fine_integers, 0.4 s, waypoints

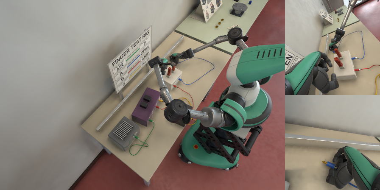R 648 -168 -1, 14 33 -94, 93 -37 1, 12, tips 17 28 106, 18 66 108, 6 44 74, -10 40 66, -21 39 59. L 537 108 237, -14 -8 -99, -37 93 -2, 12, tips 17 -28 106, 17 -66 108, 7 -44 74, -10 -40 66, -21 -39 60. Base. Camera 108 786 1185, 38 -38 -85, -76 -65 -5
64793,-16809,-102,-24081,-16350,-4455,1161,1723,2812,10626,1753,6584,10763,643,4362,7422,-973,3976,6555,-2107,3919,5914,53657,10768,23738,5660,-29284,770,1192,1689,-2778,10621,1730,-6572,10823,660,-4369,7430,-981,-4026,6611,-2145,-3898,5961,0,0,0

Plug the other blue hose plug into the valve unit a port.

64835,-16794,-351,-24081,-16362,-4454,1171,1670,2798,10621,1753,6564,10761,641,4378,7369,-976,3978,6496,-2123,3924,5902,53656,10744,23715,5659,-29285,770,1166,1634,-2768,10654,1678,-6605,10812,658,-4377,7354,-990,-4050,6548,-2095,-3909,5880,-1,2,1
